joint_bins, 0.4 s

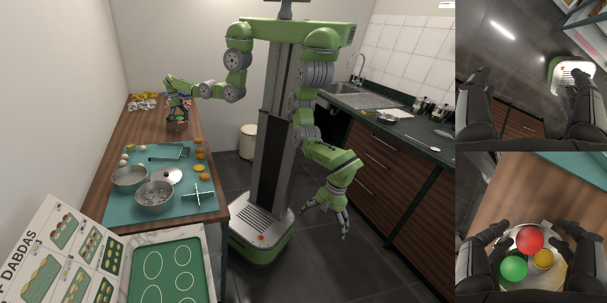R joints 80 4 68 23 121 153 43, 175 -593 77, 4 35 -94, 99 -10 0, 75, tips 19 -43 147, 18 48 146, -18 39 146, -18 -40 147. L joints 44 -26 70 67 56 -143 102, 343 452 84, 0 0 -100, 0 -100 0, 126, tips 18 74 147, 18 -74 147, -18 -74 147, -18 74 147. Torso joints 703. Base. Camera 975 544 708, -63 -56 -54, -68 74 3

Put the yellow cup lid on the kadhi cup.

86 63 198 135 111 140 101 125 128 134 128 128 122 128 128 121 128 128 134 127 128 128 128 128 128 128 128 255 128 128 128 128 128 128 128 128 128 128 128 128 128 128 128 128
